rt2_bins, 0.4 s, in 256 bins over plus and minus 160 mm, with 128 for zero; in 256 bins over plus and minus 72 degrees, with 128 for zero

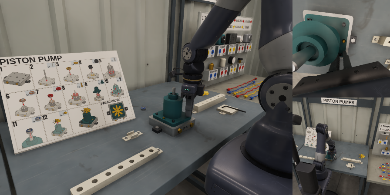R 361 -36 55, 0 0 -100, 39 -92 0, 14. Base. Camera -19 519 352, 70 -62 -34, -66 -75 1

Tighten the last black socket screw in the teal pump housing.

0 130 127 128 128 128 205 223 128 128 128
